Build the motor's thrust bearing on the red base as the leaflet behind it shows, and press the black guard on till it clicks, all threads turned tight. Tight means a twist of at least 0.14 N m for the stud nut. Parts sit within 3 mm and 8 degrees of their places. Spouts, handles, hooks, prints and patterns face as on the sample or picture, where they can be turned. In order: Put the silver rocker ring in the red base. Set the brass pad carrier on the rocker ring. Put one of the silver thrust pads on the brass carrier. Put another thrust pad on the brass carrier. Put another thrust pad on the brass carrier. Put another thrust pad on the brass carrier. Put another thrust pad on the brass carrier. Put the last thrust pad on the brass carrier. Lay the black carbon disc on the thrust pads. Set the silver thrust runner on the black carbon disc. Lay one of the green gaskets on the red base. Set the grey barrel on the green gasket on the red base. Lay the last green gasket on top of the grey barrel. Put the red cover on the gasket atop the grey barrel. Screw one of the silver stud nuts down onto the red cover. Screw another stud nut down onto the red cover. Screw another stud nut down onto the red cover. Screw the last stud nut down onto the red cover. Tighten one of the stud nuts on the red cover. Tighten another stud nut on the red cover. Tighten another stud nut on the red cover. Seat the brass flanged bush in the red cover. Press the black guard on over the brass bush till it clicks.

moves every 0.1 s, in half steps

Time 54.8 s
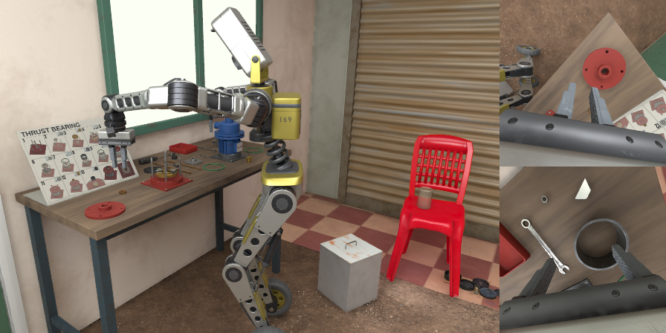C517 R457620806496600506586500552094e526555776 L388600576500600500400500510024e451534542

R505518571503566500500
R498518575503566500500
R488524576503564500500
R485530573503560500500 L500500500
R487538557503546500500
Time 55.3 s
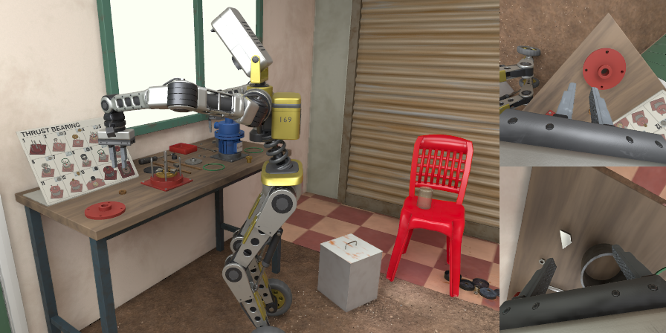C517 R456626826500600508600500496094e512555777 L388600576500600500400500510024e450534542

R492542536503530500500
R496528517503514500500
R500510506
R500500500500500500500
hold
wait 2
